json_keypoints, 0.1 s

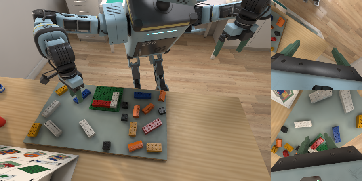R 441 -490 158, 13 -6 -99, -82 -57 -8, 49. L 448 206 280, 0 0 -100, 0 100 0, 110. Base. Camera 889 -331 683, -61 15 -77, 24 97 0
{"right": {"points": [425.5, -483.6, 276.6, 469.8, -470.6, 160.5, 413.2, -510.4, 155.2]}, "left": {"points": [447.7, 205.7, 399.8, 447.7, 270.6, 279.8, 447.7, 140.6, 279.9]}, "base": [0.0, 0.0, 0.000]}

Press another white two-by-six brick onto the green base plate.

{"right": {"points": [423.0, -519.0, 278.1, 472.1, -513.0, 163.4, 409.2, -541.3, 155.9]}, "left": {"points": [447.8, 205.6, 399.6, 447.8, 270.5, 279.6, 447.8, 140.5, 279.7]}, "base": [-0.1, -0.1, 0.000]}
